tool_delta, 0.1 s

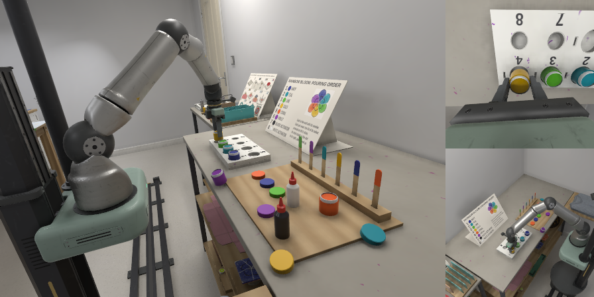R -57 314 1115, 0 100 0, 35 0 -94, 43. Base. Camera 383, -4 33 94, 99 11 0

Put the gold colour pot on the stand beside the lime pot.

R500499503500500500487 B500500500
